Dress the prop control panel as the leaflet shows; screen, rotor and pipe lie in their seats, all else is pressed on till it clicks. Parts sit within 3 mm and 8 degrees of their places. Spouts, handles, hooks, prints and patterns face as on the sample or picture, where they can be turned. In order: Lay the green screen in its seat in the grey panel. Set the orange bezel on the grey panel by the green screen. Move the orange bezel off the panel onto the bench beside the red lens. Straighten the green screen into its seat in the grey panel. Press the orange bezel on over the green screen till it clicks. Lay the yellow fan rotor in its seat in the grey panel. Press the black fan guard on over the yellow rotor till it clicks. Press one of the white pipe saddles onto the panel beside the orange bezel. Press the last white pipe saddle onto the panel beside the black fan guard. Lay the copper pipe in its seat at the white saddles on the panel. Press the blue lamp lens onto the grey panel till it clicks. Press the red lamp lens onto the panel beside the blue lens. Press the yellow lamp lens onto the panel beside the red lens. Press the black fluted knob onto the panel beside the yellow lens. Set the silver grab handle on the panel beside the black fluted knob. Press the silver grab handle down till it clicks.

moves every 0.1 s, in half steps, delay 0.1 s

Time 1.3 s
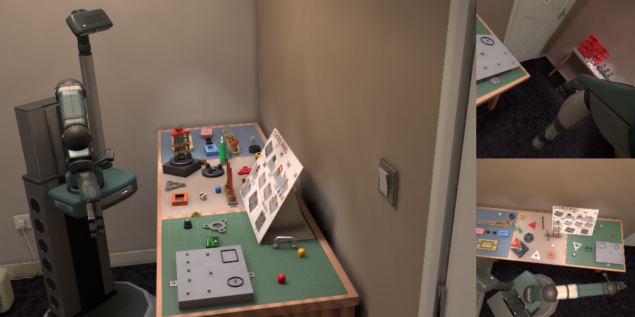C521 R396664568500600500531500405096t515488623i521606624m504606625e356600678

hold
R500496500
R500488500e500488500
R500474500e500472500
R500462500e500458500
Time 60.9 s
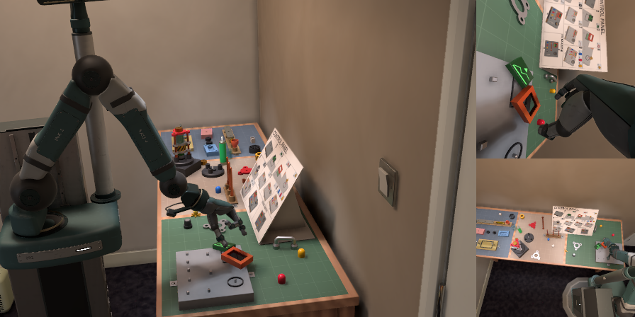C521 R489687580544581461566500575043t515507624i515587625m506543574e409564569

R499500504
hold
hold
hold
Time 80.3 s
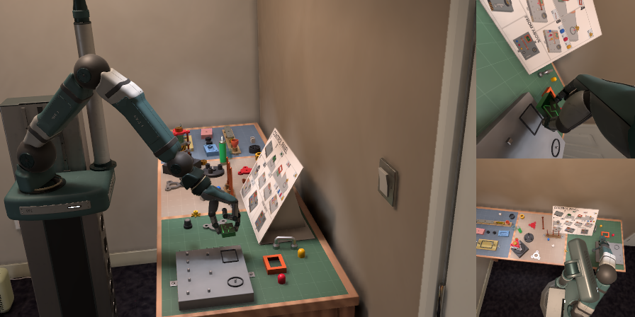C521 R485687592509594467599497517021t515522624i515571626m506545563e395571614

R499524494
hold
hold
hold
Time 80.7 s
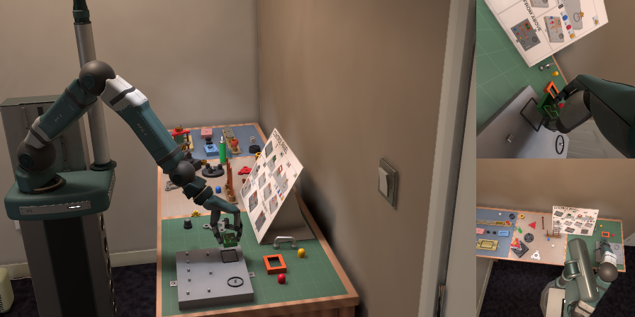C521 R485692589508594467599497515021t514522624i515571626m506545563e398574612

hold
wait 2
R497518495500502498500
R496538491
R498544491500502498500
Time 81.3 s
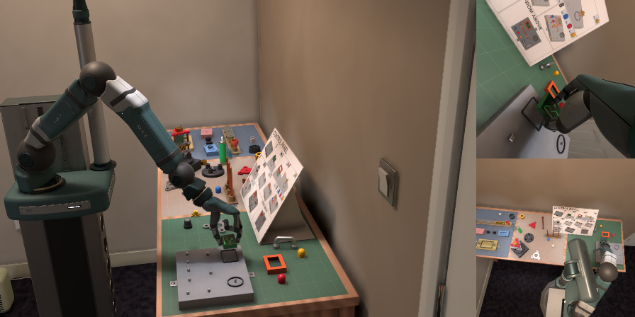C521 R485695588508594467599496514021t514522624i515571626m506545563e399575612

R499536496
R499530498
R498526500
R500516500
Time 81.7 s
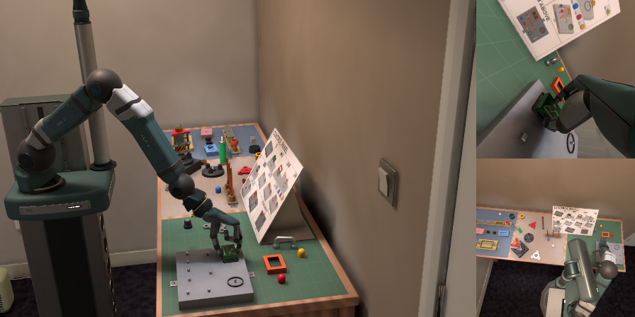C521 R485702587509594467599496514021t514522624i515571626m506545563e403580610

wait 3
Rt503516497
hold
hold
R500504500
R500502498
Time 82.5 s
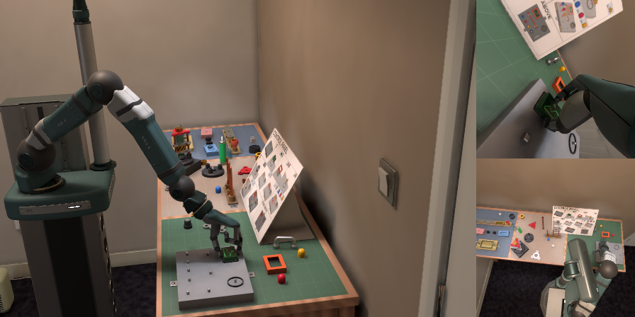C521 R485703587509594467599496514021t514522624i515571626m506545563e404581610

R502502500
R501502502
R499502506
R497502505
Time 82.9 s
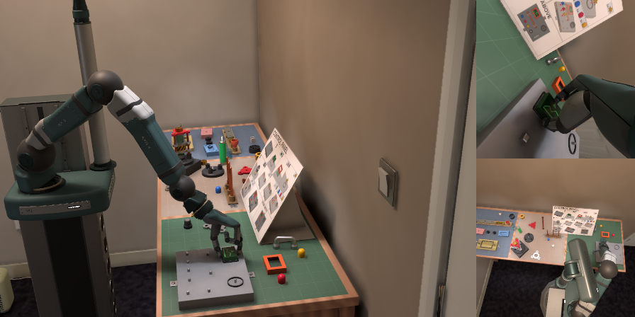C521 R485703587509594467599496514022t514521624i515570626m506545563e404581610

R495502503
R496502499
R497502497
R499502498
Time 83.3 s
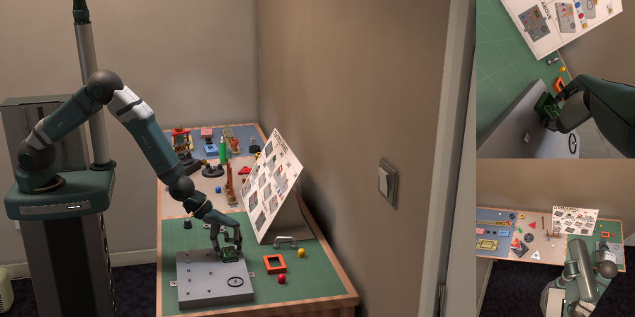C521 R485703587509594467599496514021t514522624i515571626m506545563e404581610

R500504500
R500506502
hold
hold
hold
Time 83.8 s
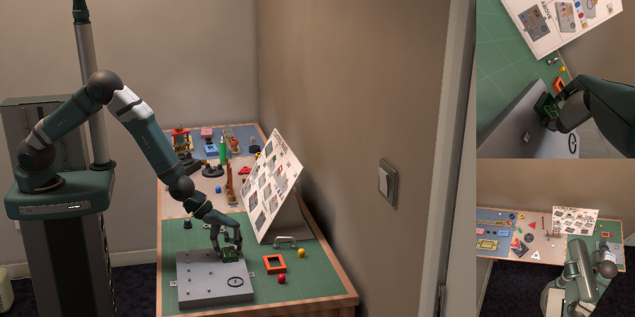C521 R485703587509594467599496514021t514521624i515570626m506545563e404581610

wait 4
R500504500
R502502499
R502502500
R501502504
hold
R497502505
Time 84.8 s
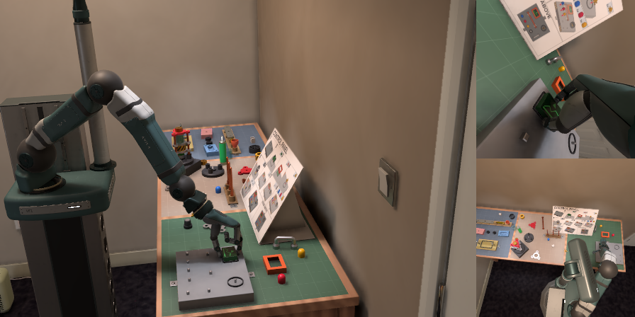C521 R485703587509594467599496514022t514521624i515570626m506545563e404581610

R495502503
R496502499
R497502497
R499502496
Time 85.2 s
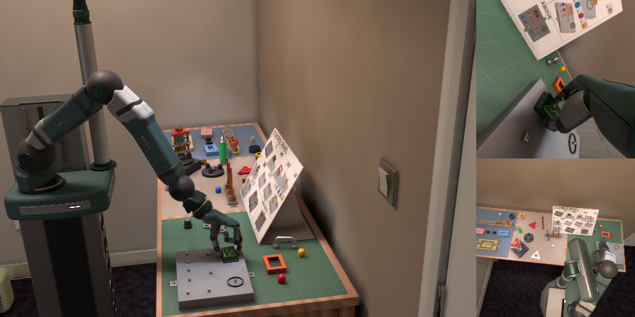C521 R485703587509594467599496514021t515522624i515571626m506545563e404581610

R500504498
R500506502
hold
hold
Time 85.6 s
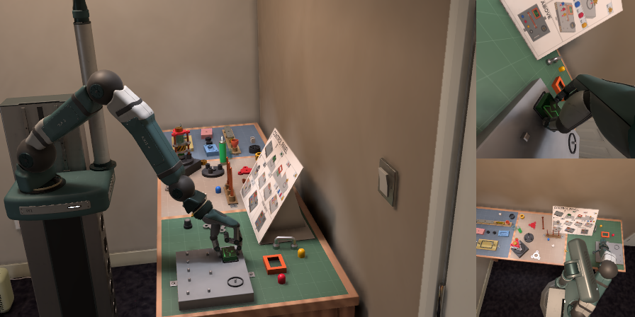C521 R485703587509594467599496514021t514521624i515571626m506545563e404581610

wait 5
R500504500t503517497
R500502498
R502502499
R504502499
R503502503
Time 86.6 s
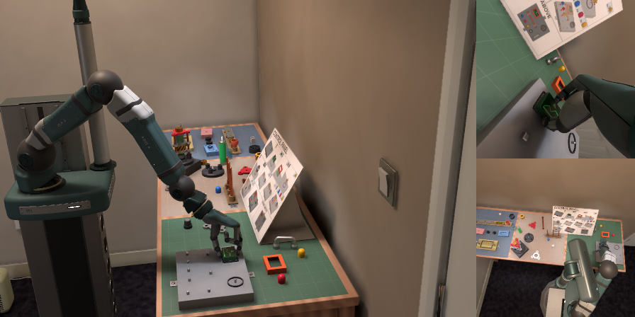C521 R485703587508594467599496514022t516521624i515570626m506545563e404581610

R503504505
R502504507
R501502506
R499502506
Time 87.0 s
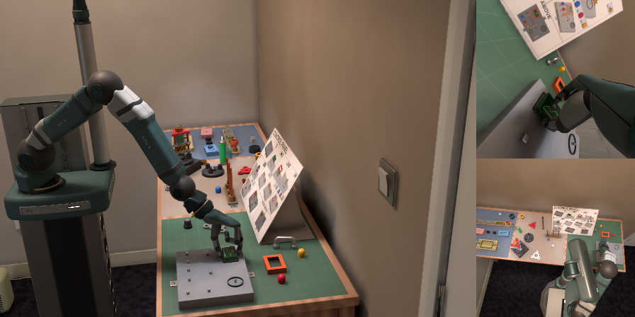C521 R485703587509594467599496514022t514521625i515570626m506545563e404581610

R495502505
R493502502
R494502501
R494502499
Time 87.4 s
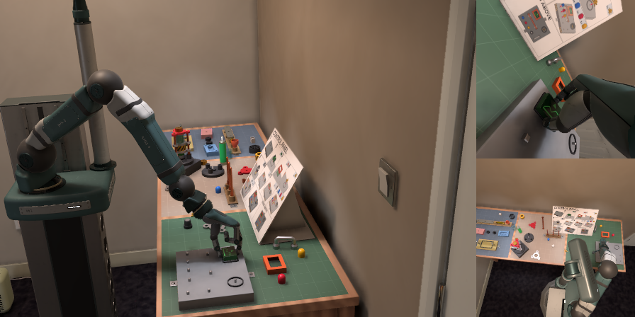C521 R485703587509594467599495514021t514521625i515570626m506545563e404580610

R497502497
R497502495
R499502496500502500500
R501502496
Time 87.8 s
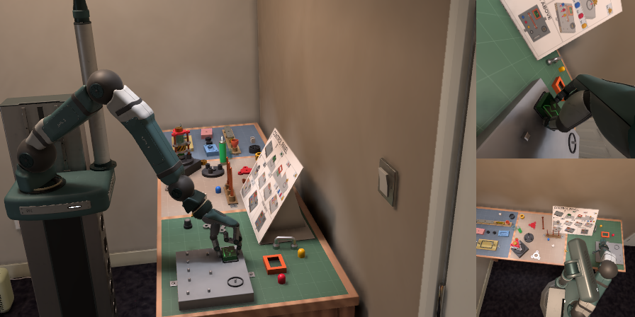C521 R484703587509594467599496514021t515522625i515571626m506545563e403580610

R502504499500500500500
R501506502
R501506504
hold
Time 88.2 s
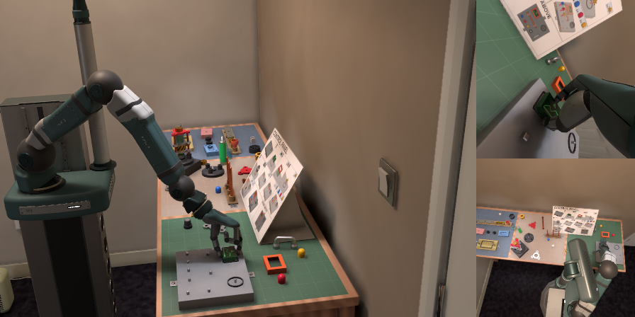C521 R485703587509594467599496513021t515522625i515571626m506545563e404581610

R500506502500500500500
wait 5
R500504502
R501502502
hold
hold
R500502502
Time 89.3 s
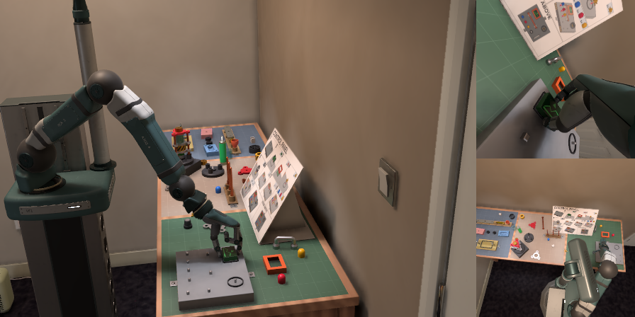C521 R485703587508594467599496514021t514522625i515571626m506545563e404581610

hold
Rt503512497i502487497
Rt501504499i500495499
Rt500499500i500501500
Rt500497500i500503500
Rt500495500i500505500
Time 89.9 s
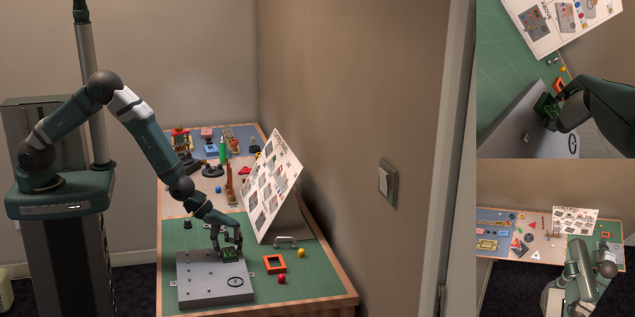C521 R485703587509594467599496514023t514521624i515572626m506545563e404581610

Rt501490500i500510500m500499505
Rt502490500i500508500m500500506
Rt502491500i500504500m500500506
Rm500500506
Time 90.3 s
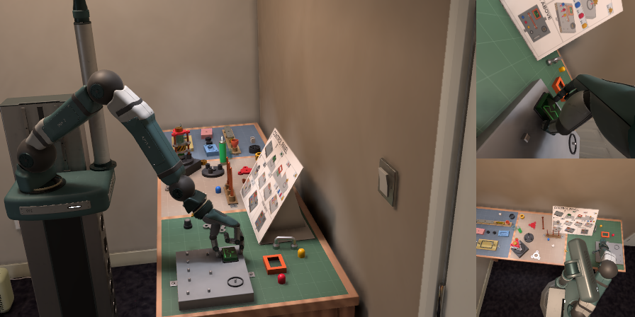C521 R485703587509594467599496514034t513514624i515581626m506544567e404581610

Rt502496500m500499505
Rt503497500m500499504
Rt503498500
Rt503499500
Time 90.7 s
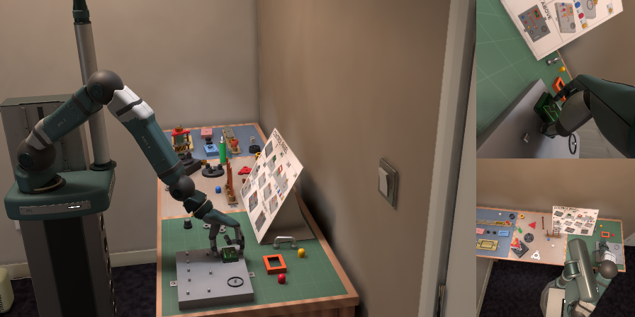C521 R485703587508594467599496514038t515510624i515581626m506543574e404581610

Rt503500500
hold
R500498502t503501501
R500480502t503502501
R502458500t502496501i500505500
R513434497500500500500t499496500
R528424495
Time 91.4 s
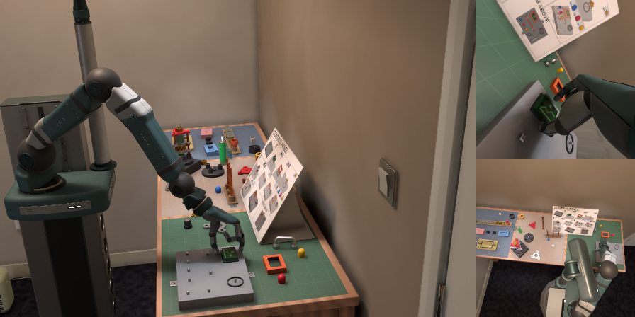C521 R485699587509594467599496514038t517510625i515582626m506543574e402578611

R558444490500498502500t498499499
R582476485499496504500
R597500483499496504500
R599508483499496504500
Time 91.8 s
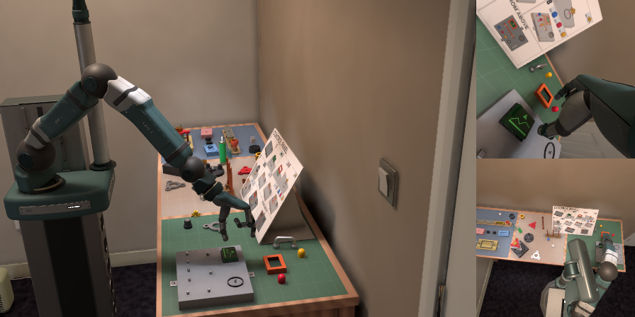C521 R495688586507594467599497515043t516507624i515586626m506543574e401578611

R594516486498496501500
R583524488498496501500
R556534491
R528538497
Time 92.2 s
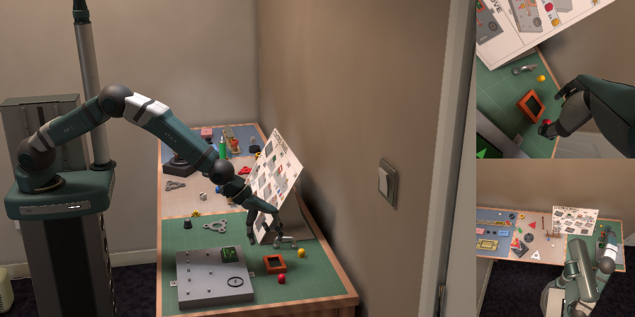C521 R514691582506594467598500518043t515507624i515586626m506543574e412592609

R506526499
hold
hold
hold
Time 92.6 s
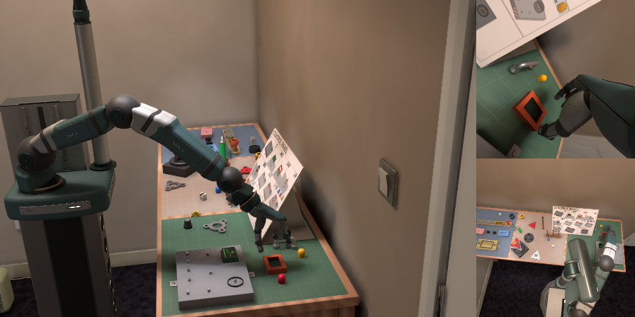C521 R518696582506594466598500518043t515507624i515586626m506543574e415598609

hold
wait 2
R500520502
R501542504
R501554504
